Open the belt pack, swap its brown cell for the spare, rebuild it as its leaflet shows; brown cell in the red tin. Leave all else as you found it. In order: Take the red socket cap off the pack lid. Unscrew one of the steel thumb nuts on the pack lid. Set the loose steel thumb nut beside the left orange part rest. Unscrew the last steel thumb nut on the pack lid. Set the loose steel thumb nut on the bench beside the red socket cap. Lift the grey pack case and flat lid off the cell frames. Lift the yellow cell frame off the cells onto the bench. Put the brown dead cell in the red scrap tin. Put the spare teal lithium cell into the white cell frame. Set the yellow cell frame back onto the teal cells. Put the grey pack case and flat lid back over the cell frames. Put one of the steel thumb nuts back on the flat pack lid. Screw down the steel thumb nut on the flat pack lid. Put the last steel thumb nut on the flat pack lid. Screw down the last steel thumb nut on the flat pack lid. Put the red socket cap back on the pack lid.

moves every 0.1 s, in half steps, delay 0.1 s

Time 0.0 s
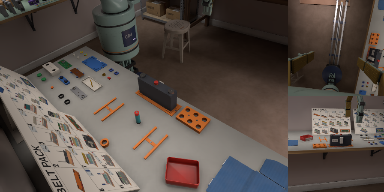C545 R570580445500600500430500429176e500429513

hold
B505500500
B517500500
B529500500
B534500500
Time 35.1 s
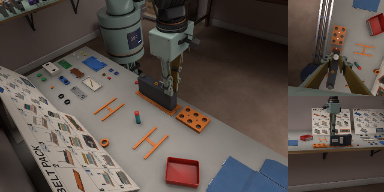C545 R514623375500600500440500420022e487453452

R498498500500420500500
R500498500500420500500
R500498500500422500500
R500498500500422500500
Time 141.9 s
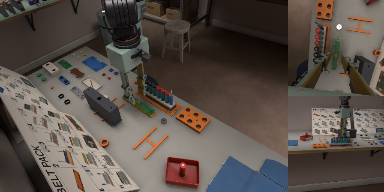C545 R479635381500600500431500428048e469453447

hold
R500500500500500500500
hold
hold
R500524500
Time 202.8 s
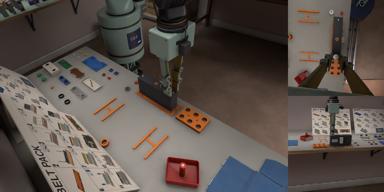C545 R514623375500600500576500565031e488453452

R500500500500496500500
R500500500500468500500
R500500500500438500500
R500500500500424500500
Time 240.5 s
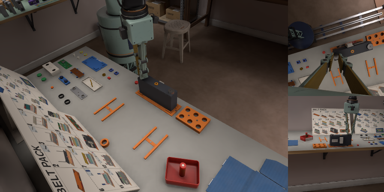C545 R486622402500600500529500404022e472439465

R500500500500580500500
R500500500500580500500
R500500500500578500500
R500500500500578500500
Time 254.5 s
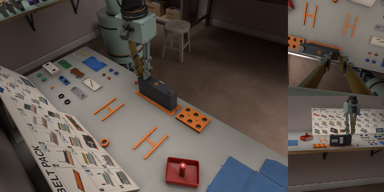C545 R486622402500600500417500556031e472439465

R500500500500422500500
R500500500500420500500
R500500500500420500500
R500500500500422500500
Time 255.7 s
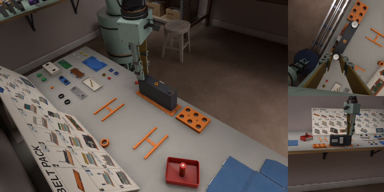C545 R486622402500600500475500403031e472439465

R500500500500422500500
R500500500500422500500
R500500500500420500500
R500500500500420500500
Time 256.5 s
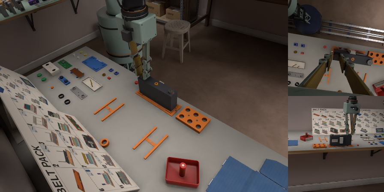C545 R486623402500600500579500438031e472439465

R500500500500438500500
R500500500500462500500
R500500500500482500500
hold
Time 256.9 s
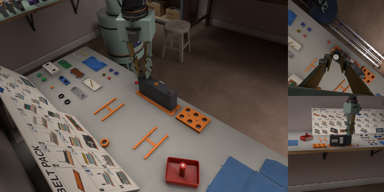C545 R486623402500600500598500481031e472439465

hold
R500500498500500500480
hold
R500500500
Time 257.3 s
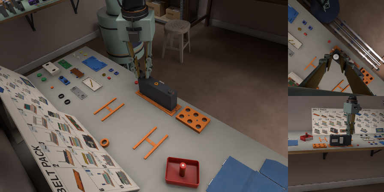C545 R486623402500600500599500483030e472439465

hold
hold
hold
hold
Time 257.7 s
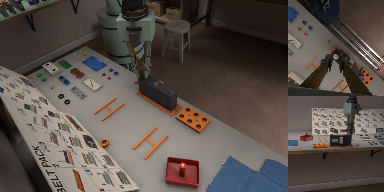C545 R486623402499600500598501483022e472439465

hold
R500500500500534500500
R500500500500568500500
R500500500500580500500
R500500500500580500500
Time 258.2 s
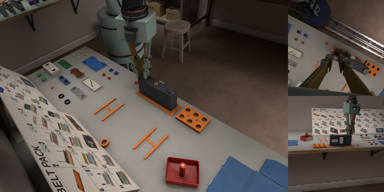C545 R486623402500600500587501451022e472439465

R500500500500578500500
R500500500500578500500
R500500500498580500500
R502500500498580500500
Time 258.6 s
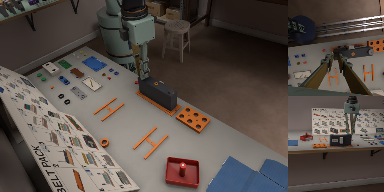C545 R486623402500600500543500410022e472439464

R502500500500578500500
R500500500500578500500
R500500500500580500500
R500500500498580500500
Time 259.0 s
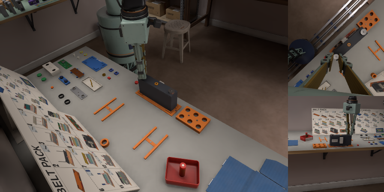C545 R486623402500600500475500403022e472439464

R500500500498578500500
R500500498500578500500
R500500498500580500500
R500500498500580500500
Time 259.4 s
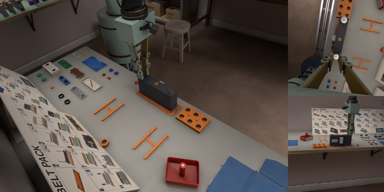C545 R486623402500600500424500435022e472439465

R502500500500578502500
R500500500500578500500
R500500500498580500500
R500500498500580500500
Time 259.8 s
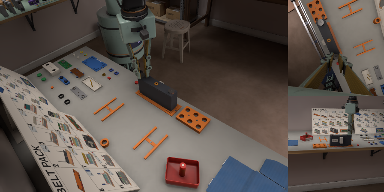C545 R486623402500600500400500491022e472439465

R500500500500580500500
R500500498500580500500
R500500500500578500500
R500500500500578500500
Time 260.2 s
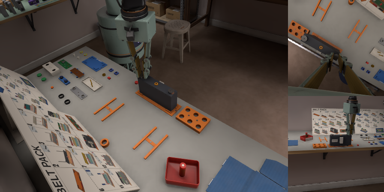C545 R487623402500600500410500543022e472439464

R500500500500580500500
R500500500500580500500
R500500500500578500500
R500500500500578500500
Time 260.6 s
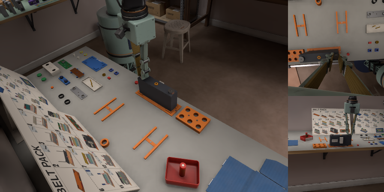C545 R487623402500600500451500587022e472439465

R498500500500580500500
R498500500500580500500
R500500500500580500500
R500500500500580500500
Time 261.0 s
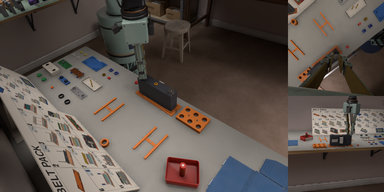C545 R487623402500600500517500599022e472439465

R500500500500566500500
R500500500500494500500
hold
hold
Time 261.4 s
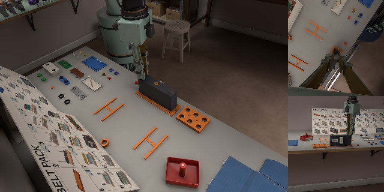C545 R487623402500600500531500595022e472439465

hold
hold
R500500500500496500514
hold
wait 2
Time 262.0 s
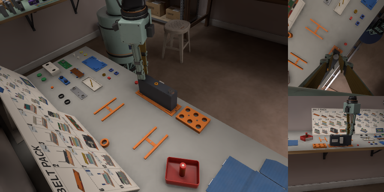C545 R487623402500600500529500596036e472439465

hold
hold
R500476500
R498456502500496500500
R493454511500478500500
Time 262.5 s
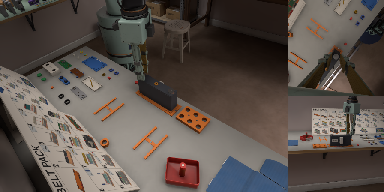C545 R487619401500600500528500596036e471436468

R488472519500456500500
R478488537500444500500
R470500552502442502500
R466514554502442502500
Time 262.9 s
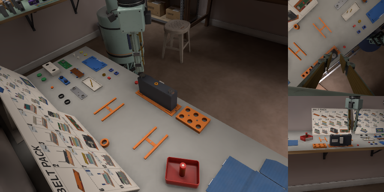C545 R484614406500600499500501600036e469433473

R468528554502442500500
R477544541502444500500
R485556526502450502500
R493564513502470502500
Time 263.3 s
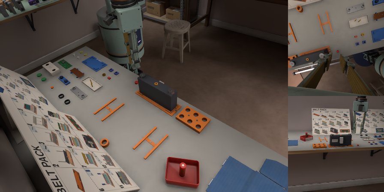C545 R477620417501600499457501590036e466432474

R496566502
R500560500
R500548500
R500524502
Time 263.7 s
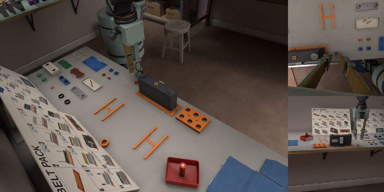C545 R476634419500600501445500584036e468440462

R500506500498500500500
hold
hold
hold
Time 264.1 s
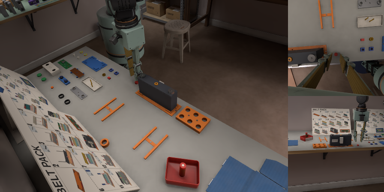C545 R476637419500600500445500584036e469442460

R500516500
R500534500
R500542498
R498534500
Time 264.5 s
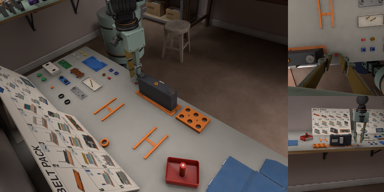C545 R476642419500600500445500584036e470446455

R500524500
R500514500
R500504500
hold
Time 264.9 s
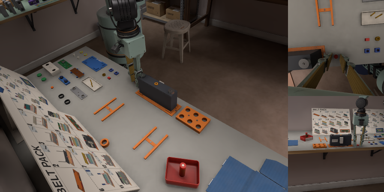C545 R476647419500600500445500584036e470449452

R500500500
R500500500500500500472
hold
hold
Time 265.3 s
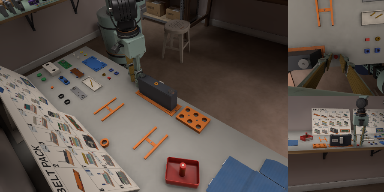C545 R476647419500600500445500584024e470449452

hold
hold
hold
hold
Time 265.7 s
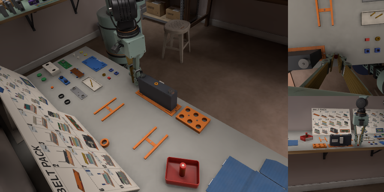C545 R476647419500600500445500584016e470449452

hold
R500456500
R502412498500496500500
R507390493500482500500
R516398478502468500500
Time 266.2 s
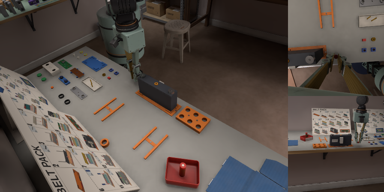C545 R476634418500600499443501582016e468438465

R530404462504462502500
R542414447502460502500
R553430436500460500500
R558442427500458498500
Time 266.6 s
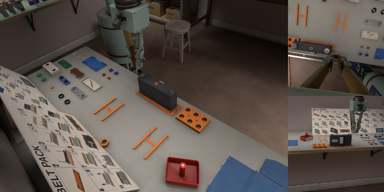C545 R482616411499600500424500565016e469432474

R563456420500454498500
R563470420500450498500
R553490434498448498500
R539508451498450498500
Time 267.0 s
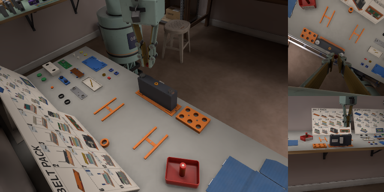C545 R497604393499600501405499531016e476436470

R521516473496468496500
R507516491
R500510500498498498500
hold
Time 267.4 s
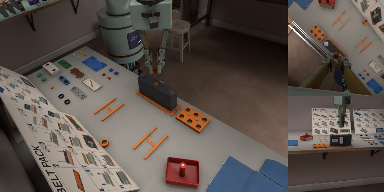C545 R500607388500600500401500512016e477438467

hold
hold
hold
hold
hold
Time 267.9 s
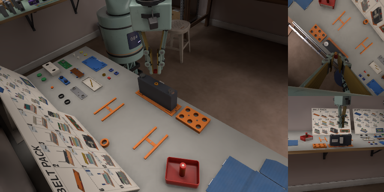C545 R501607388500600500401500512016e477438467

R500526500
R500552500
R500562498
R498552502
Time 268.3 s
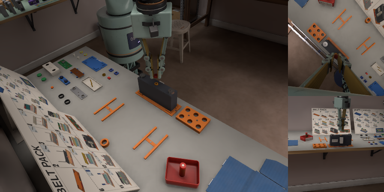C545 R501616388500600501401500512016e479443462

R500532502
R500516500
R500508500
R500508500
